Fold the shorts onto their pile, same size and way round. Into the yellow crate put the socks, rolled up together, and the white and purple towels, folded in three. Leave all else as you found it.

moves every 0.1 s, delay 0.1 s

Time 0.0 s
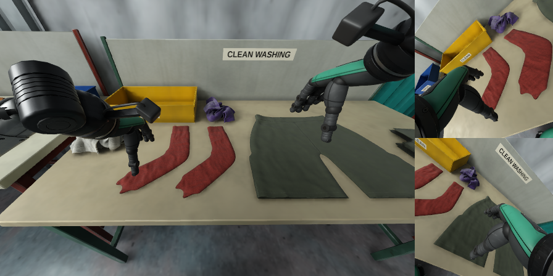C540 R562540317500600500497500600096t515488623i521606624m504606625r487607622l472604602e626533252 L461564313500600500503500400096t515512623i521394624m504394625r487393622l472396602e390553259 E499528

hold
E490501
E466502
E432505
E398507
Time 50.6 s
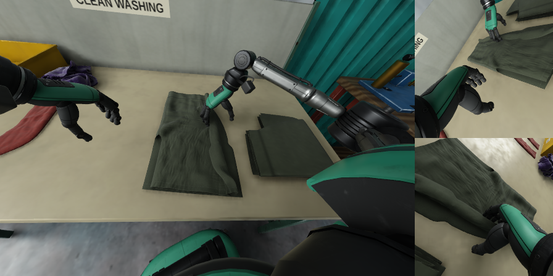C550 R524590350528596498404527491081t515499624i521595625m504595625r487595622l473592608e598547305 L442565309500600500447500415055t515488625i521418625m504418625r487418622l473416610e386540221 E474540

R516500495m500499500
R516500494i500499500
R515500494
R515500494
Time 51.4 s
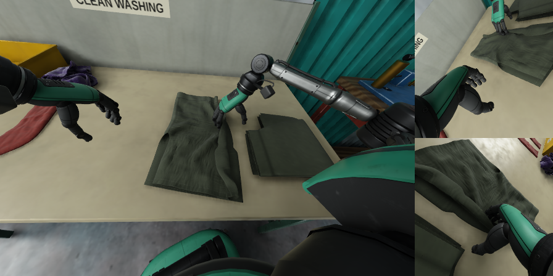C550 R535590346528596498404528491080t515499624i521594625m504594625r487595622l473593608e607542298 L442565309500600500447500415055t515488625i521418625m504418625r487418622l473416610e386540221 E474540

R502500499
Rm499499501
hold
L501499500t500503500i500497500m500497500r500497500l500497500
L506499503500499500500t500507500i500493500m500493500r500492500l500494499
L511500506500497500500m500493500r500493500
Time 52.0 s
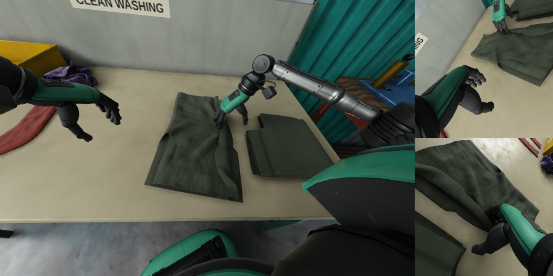C550 R536590345528596498404528491080t515499624i521594625m503594626r487595622l473593608e608541298 L442565309500600500447500415056t515489625i521417625m504418625r487417622l473415610e386540221 E474540

Rm501500500 L518501510500495500500l500496499
L524502513500494500500l500499500e508498521
L529503516501493500500l500499500
L530504517501492500500
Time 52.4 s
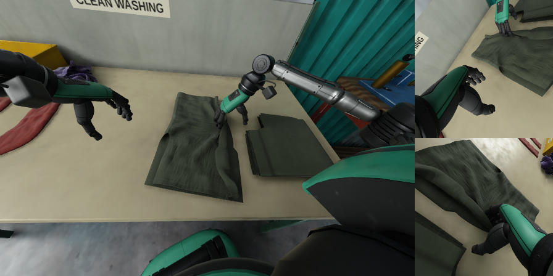C550 R536590345528596498404528491080t515499624i521594625m504594626r487595622l473593608e608541298 L449566313500600500452500412069t515495625i521411625m504411625r487410622l473408608e388541227 E474540

Rm500500499 L530507516501492500500
L528508516501492500500
L527508516501492499500
L526509515501492499500
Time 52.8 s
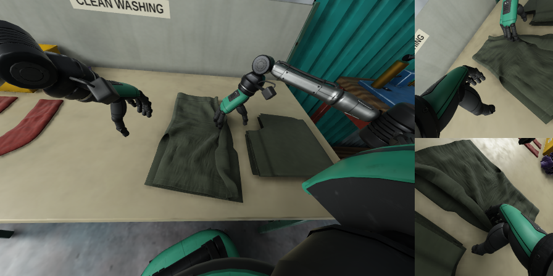C550 R536590345528596498404528491080t515499624i521594625m504594625r487595622l473593608e608541298 L460568320500600501463500407069t515495625i521411625m504411625r487410622l473409608e394542238 E474540

L525510514501491500500
L524512513501491500500e517501521
Rm500500501 L522512512501492500500
L521513512501492500500
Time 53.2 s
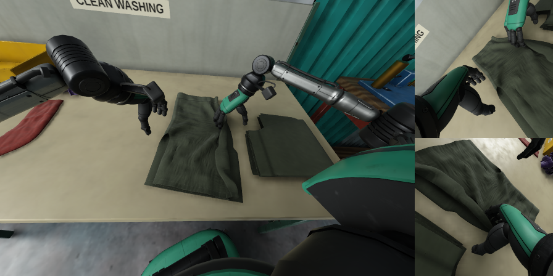C550 R536590345528596498404528491080t515499624i521594625m504594625r487595622l473593608e608541298 L471573326500600501474501403069t515495625i521411625m504411625r487410622l473409608e401543248 E474540

Ri499501500 L519513511500493500500
L518515511500493500500
L516519510501494500500
Ri500499500 L516523509501495500500
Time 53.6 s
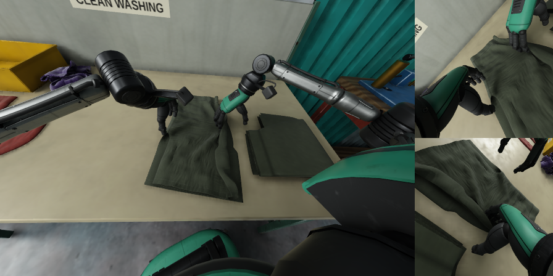C550 R536589345528596498404528491081t515499624i521595625m504594626r487595622l473593608e608541298 L478578331500600501484501401069t515495625i521411625m504411625r487410622l473409608e408544254 E474540

L514525508500496500500
L511524507500497500500
Rm500501500 L508519505501497500500
L505514503
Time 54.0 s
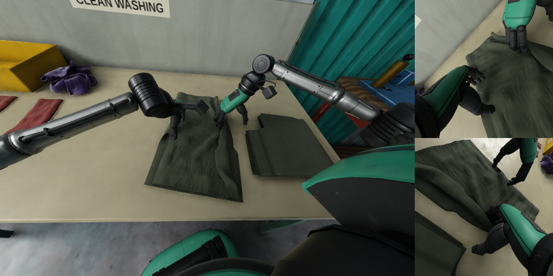C550 R536589345528596498404528491080t515499624i521594625m504594626r487595622l473593608e608541298 L484588335499600502490502400069t515495625i521411625m504411625r487410622l473409608e414549258 E474540

L503507502
hold
Rm500500499
hold
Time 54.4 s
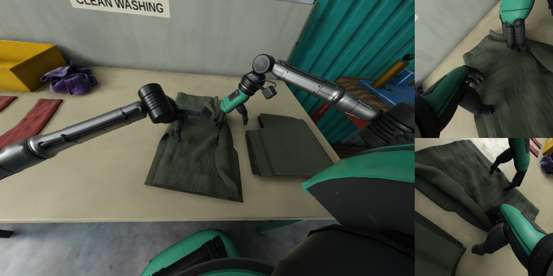C550 R536590345528596498404528491080t515499624i521594625m504594625r487595622l473593608e608541298 L486592336499600502492502400069t515495625i521411625m504411625r487410622l473409608e416551258 E474540

L500500499
L500503500
L500505500
Rm500500501 L500504500
Ri501500500
hold
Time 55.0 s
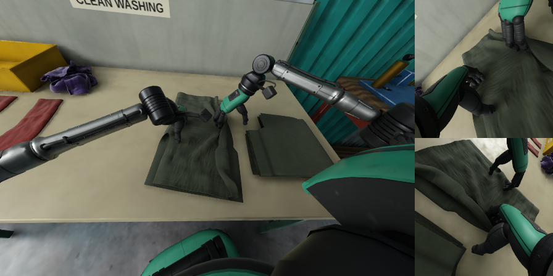C550 R536590345528596498404528491080t515499624i521594625m504594625r487595622l473593608e608541298 L486593336499600502492502400069t515495625i521411625m504411625r487410622l473409608e416552258 E474540

hold
L500502500
L500503500
hold
hold
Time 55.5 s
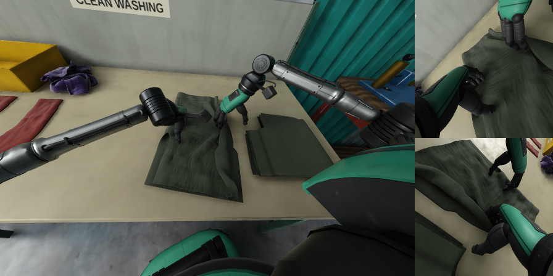C550 R536590345528596498404528491080t515499624i521594625m504594625r487595622l473593608e608541298 L486594336499600502492502400069t515495625i521411625m504411625r487410622l473409608e416552258 E474540

hold
L500502500t500501500
L500503500e499498500
Lr500500499
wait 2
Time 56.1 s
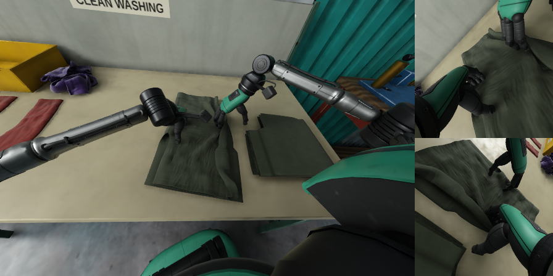C550 R536590345528596498404528491080t515499624i521594625m504594625r487595622l473593608e608541298 L486594336499600502492502400070t515496625i521411625m504411625r487410621l473409608e416551258 E474540

L498503499
L497503499500499499500r500500501
R501500500 L496503499
L495503499500499500500t499501499
R502499500 L493502498
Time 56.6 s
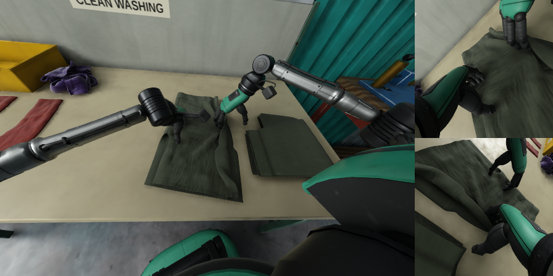C550 R536590345528596498404528491080t515499624i521594625m504595625r487595622l473593608e608541298 L485594336500600502493502400070t516496625i521411625m504411625r487410622l473409608e415551258 E474540

R502499500 L492502498500499500500
R502499500 L492502498500499500500
R501499500 L492502499500499500500
R501498500 L492502499500499500500t498500500
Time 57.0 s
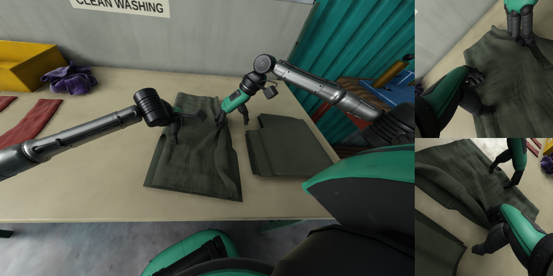C550 R537589345528596498404528491080t515499624i521594625m504595626r487595622l473593608e609541297 L482594335500600502494502400071t516496624i521411625m504411625r487410622l473409608e414551256 E474540

R502499501 L492502499500499500500t498499501
R502499501 L491502499500499501500
L491502499500498501500t497499501
R501498500 L492502498
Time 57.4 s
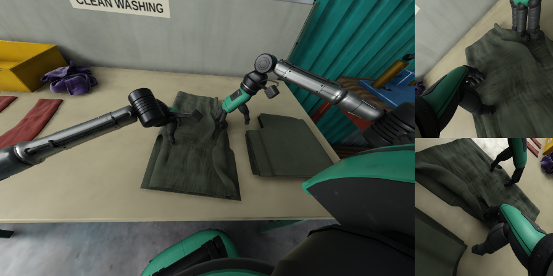C550 R538589345528596498404528491080t515499624i521594625m504594626r487595622l473593608e609540297 L480594335500600502496502400071t516497624i521411625m504410625r487410622l473409608e412552255 E474540

L492502498500499500500t497498500
R501499500 L492502499
R501499500 L493502499500499500500t499498500i500503500m500501500r500505500l500504501
R502499500 L494502499t500493500i500505500m500503500r500507500l500506501
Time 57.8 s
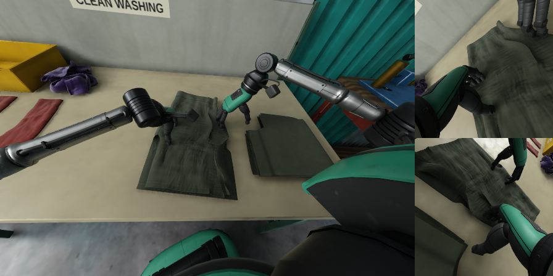C550 R538589345528596498404528491080t515499624i521594625m504594626r487595622l473593608e609540297 L477594334500600502497502400070t515496625i521411625m504410625r487410622l473409608e411552254 E474540

L495502499i500505500l500506500
Lt500495500m500503500r500504500l500504500
Li500503500m500503500r500504500l500503500
Lm500503500r500504500l500503500
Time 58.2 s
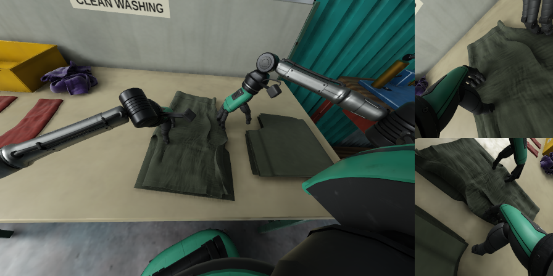C550 R539588345528596498404528491080t515499624i521594625m504594626r487595622l473593608e609540297 L475594334500600502498502400063t516492625i521416625m504412625r487417622l473416609e410552253 E474540

Lt499499500
Lm500502500r500502500l500502500
hold
Lr500501500
R499500497 Lr500501500
R499500493 Lt499499500
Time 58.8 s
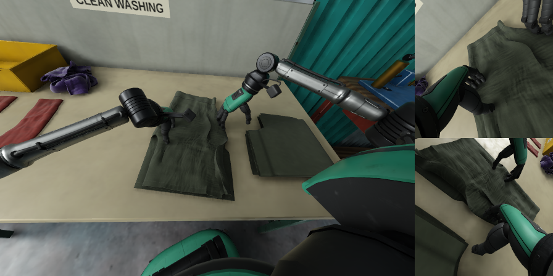C550 R539588345528596498404528491080t515499624i521594625m504594626r487595622l473593608e609540297 L475594334500600501498501400061t516492625i521417625m504415625r488421622l473419609e410552253 E474540

R499500488
R499499485
R499500482
R498500480
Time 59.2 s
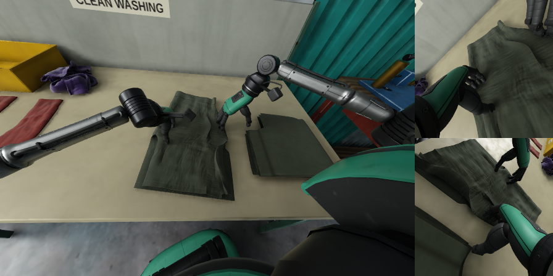C550 R538588341528596498404528491080t515499624i521594625m504594626r487595622l473593608e611538295 L475594334500600501498501400062t516492625i521417625m504415625r488421622l473419609e410552253 E474540

R498500479
R499500480
R500500480
R500500480
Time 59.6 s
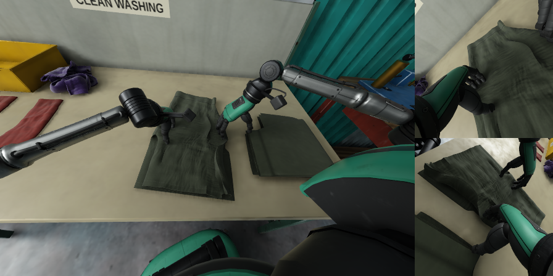C550 R538588333528596498404528491080t515499624i521594625m504594626r487595622l473593608e615535291 L475594334500600501498501400061t516492625i521417625m504415625r488421622l473419609e410552253 E474540

R500500480
R500500480
R501500480
R501500480
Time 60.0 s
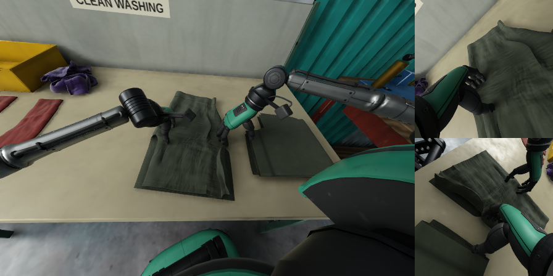C550 R538589325528596498404528491080t515499624i521594625m504594626r487595622l473593608e617530287 L475594334500600501498501400061t516492625i521417625m504415625r488421622l473419609e410552253 E474540

R501500480
R501500480
R502500480
R502500480
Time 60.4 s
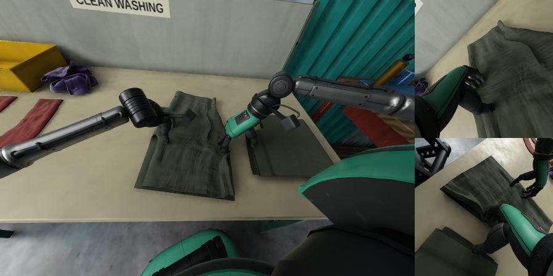C550 R538589316528596498404528491080t515499624i521594625m504594626r487595622l473593608e620525283 L475594334500600501498501400061t516492625i521417625m504415625r488421622l473419609e410552253 E474540

R502500480
R501500480e504492489
R501500480
R501500482
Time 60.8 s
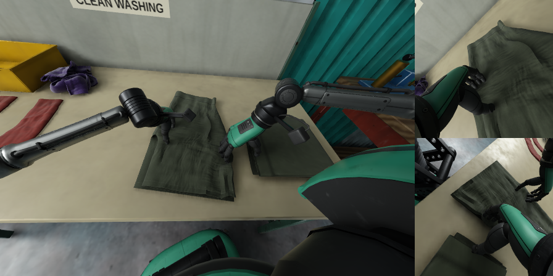C550 R539589308528596498404528491080t515499624i521594625m504594626r487595622l473593608e622520278 L475594334500600502498502400061t516492625i521417625m504415625r488421622l473419609e410552253 E474540

R501500488
R500500496499500500500
R500500500
hold
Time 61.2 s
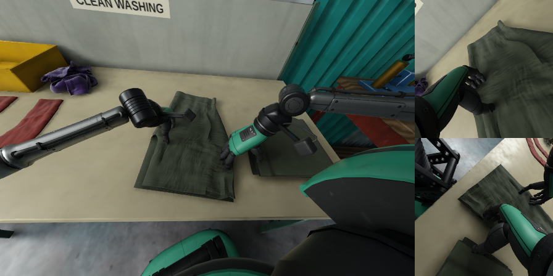C550 R539589303528596498404528491080t515499624i521594625m504594626r487595622l473593608e623518275 L475594334500600502498502400061t516492625i521417625m504415625r488421622l473419609e410552253 E474540

hold
R500499500i500499500r500499500l499500500
R500495502500503502500t500505500i500495500m500495500r500495500l500496501 L499499499501501500500i500499500l500499500
R500490505500506503500 L499495499501502499500t499500500i500498500m500499500r500496500l500496500
R500487506500508504500t500505500i500495500m500495500r500495500 L499492499500503499500t499501500i500496500r500492500l500495500
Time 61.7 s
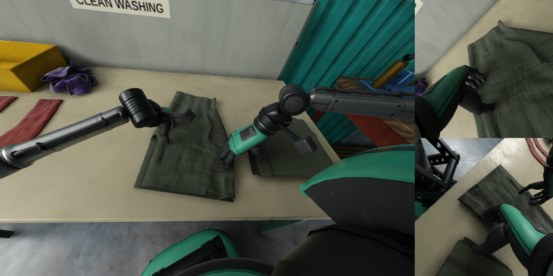C550 R539588303527596497404527492078t515500624i521593625m504594626r487593622l473590609e623518274 L475594334500600502498502400061t516492625i521417625m504415625r488421622l473419609e409552253 E474540

R500487506500508504500t500501500i500499500m500500499r500495500l499501499 L499490499500503498500m500498500r500492500l500493500
R500488505500508504500t500506500i499496500m500498499r500494500l499500499 L499490499500503498500
R500489505500507503500t500502500i500498500m500498500r500499500l499504499 L499491499500503499500
R500492503500505502500t500505500i500497500
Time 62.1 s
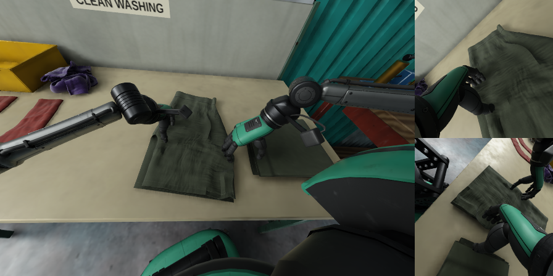C550 R539583306521598494402521503069t515505624i521588625m504590625r487586622l473584610e624515270 L475591333502600502494502400064t515493625i521414625m504413625r487413622l472411609e408551252 E474540

Rt500499500i500501500l499506498 L500498500
Rt500499500m500499500l500502499
Rt500499500i500501500
R500500500
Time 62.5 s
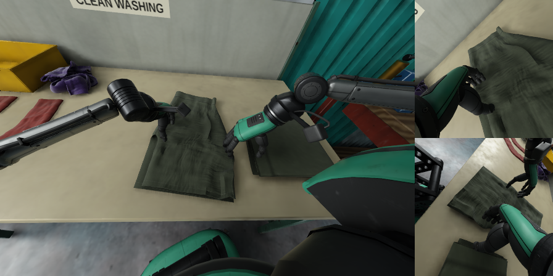C550 R539581306519598493402520507065t515507624i521587625m504587625r487587622l473587610e624514268 L475589333502600502492502400065t515493625i521413625m504413625r487413622l473411609e408550252 E474540

R499500502l499503499 L499500501 B499501500
R498500504l499503499 L497500503 B497501499
R496500506500499500500 L495500506 B494501497
R494500508 L494499507500499500500e499496501 B491500496
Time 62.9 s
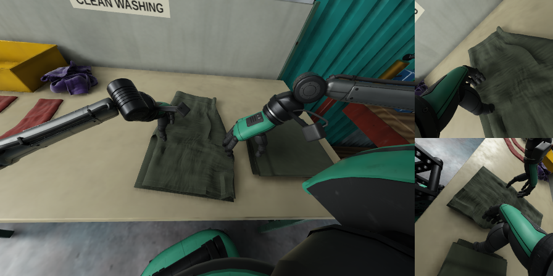C550 R539581307519598493402520507065t515507624i521587625m504587625r487587622l473586610e624514269 L474590334502600502492502400065t515493625i521413625m504413625r487413622l473411609e408550251 E474540

R493500511501499500500l499503499 L494499509 B488501496
R493499513501499500500 L492499510500499500500 B486501495
R491499514 L490499512501499500500 B485501494
R490499515500499500500l500503499 L488499512501498500500 B485501494
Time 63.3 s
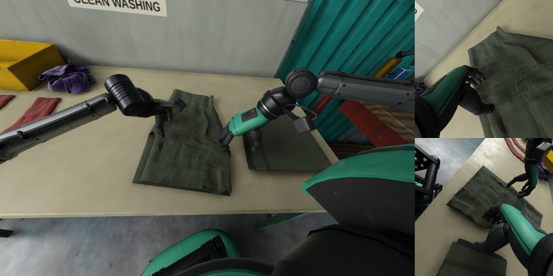C550 R536581312519598494402520506065t515507624i521587625m504587625r487587622l473585610e622519275 L471589337503600501493501400065t515493625i521413625m504413625r487413622l473411609e408549252 E474540

R490500516500498500500 L489500513 B484502494
R490500516 L489500514500499500500 B484502494
R489500514500499500500 L489499513500499500500 B484502494
R490499513500499500500 L490499511 B486501494
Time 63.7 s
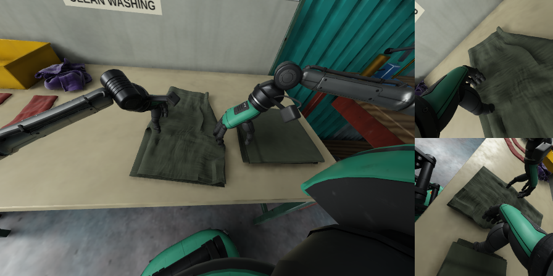C550 R532581318520598494402520504065t515507624i521587625m504587625r487587622l474585610e620526283 L467589343503600502495502400065t515493625i521413625m504413625r487413622l473411609e408549253 E474540

R491500513 L491500510500499500500 B487501495
R493500512501499500500 L492500509 B489501496
R494500509 L493500508500499500500 B491501497
R496499506 L495500505 B493500497
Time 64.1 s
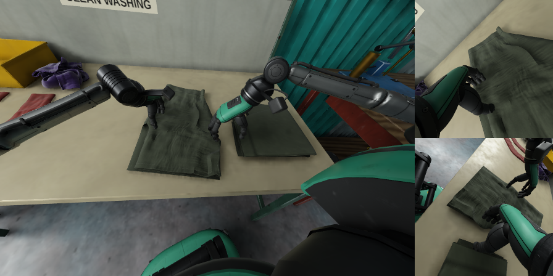C550 R528581323520598494402520503065t515507624i521587625m504587625r487587622l474585610e616532289 L463589347503600502497502400065t515493625i521413625m504413625r487413622l473411609e409548254 E474540

R497500503
L500500501
hold
hold
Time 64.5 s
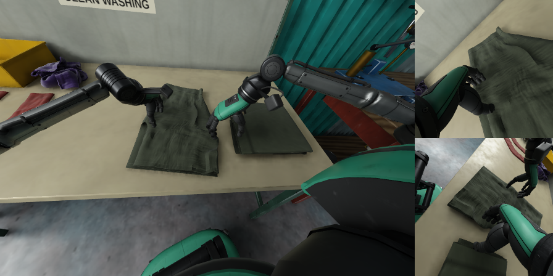C550 R527581325520598495402520502065t515507624i521587625m504587625r487587622l474585610e615534291 L461589348502600502497502400065t515493625i521413625m504413625r487413622l473411609e409548254 E474540

hold
hold
hold
hold
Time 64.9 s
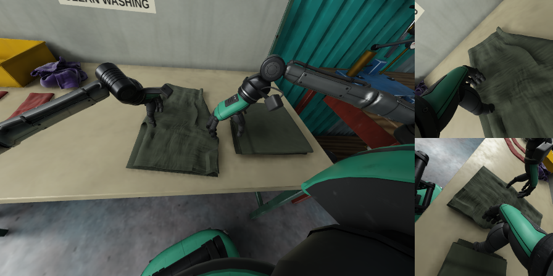C550 R527581325520598495402520502065t515507624i521587625m504587625r487587622l474585610e615533291 L461589348503600502497502400065t515493625i521413625m504413625r487413622l473411609e410548254 E474540

R499500502500503501500
R497499503500506501500
R496499505501509502500 L500499500500501500500
R495499507501511502500
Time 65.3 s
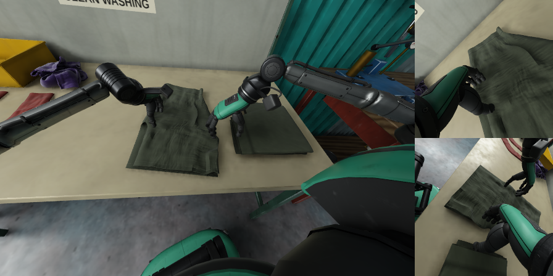C550 R526581326518598494402519508065t515507624i521587625m504587625r487587622l474585610e615533291 L462589348502600502497502400065t515493625i521413625m504413625r487413622l473411609e410548254 E474540

R494500508501514503500 L500499500500501499500
R493500509501516503500 L499500499500501499500
R493500509502516503500 L499500499500502499500
R493499508502516504500
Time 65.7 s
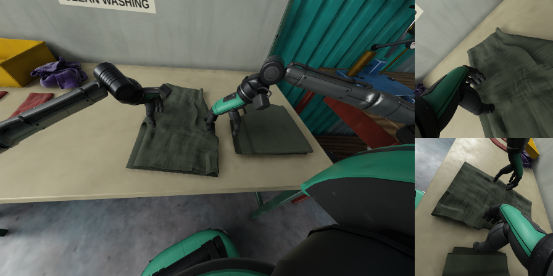C550 R524581329513599492405515527065t515507624i521587625m504587625r487587622l474585610e615533290 L461589348503600502495502400065t515493625i521413625m504413625r487413622l473411609e409548254 E474540

R493499508501516504500 L500499499501501499500
R494500508501517503500
R493500508501517503500 L499499499500501499500
R493500508502516503500 L499499499500502500500
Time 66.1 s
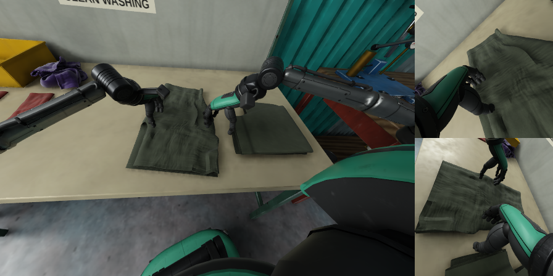C550 R521581333506599492413510549065t515507624i521587625m504587625r487587622l474585610e615533290 L461589348505600502494503400065t515493625i521413625m504413625r487413622l473411609e409549253 E474540

R493500507502516504500 L499500499500502500500
R494500507501516504500
R494499507501516503500 L500500499500501499500
R493499507501516503500
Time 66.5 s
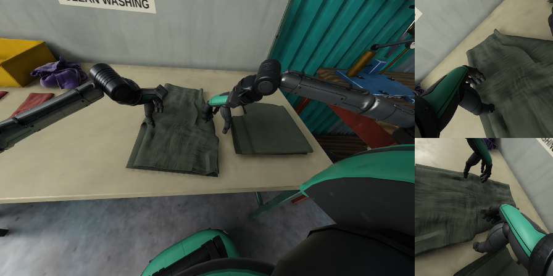C550 R518581336499600493426504568065t515507624i521587625m504587625r487587622l474585610e615534291 L461589348505600502492503400065t515493625i521413625m504413625r487413622l473411609e408549253 E474540

R493500506502516503500 L499500499500501499500
R494500506502517503500 L499500499500502499500
R494501506501517502500 L500500499500503499500
R493503506501517501500 L500500499500503499500
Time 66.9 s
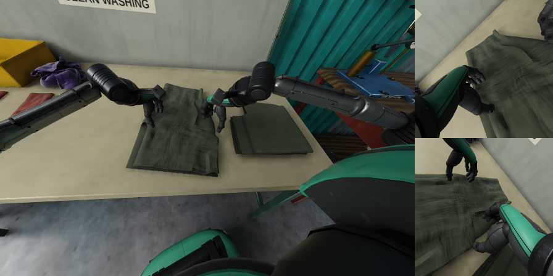C550 R515581339494600496444500583065t515507624i521587625m504587625r487587622l474585610e613537293 L461589347506600502489503401065t515493625i521413625m504413625r487413622l473411609e408549252 E474540

R493507506501516500500 L499501499500503500500
R493509506501516500500 L499503498500503500500
R493512506501517500500 L500503498500503499500
R493513505501517500500 L500504498500503499500
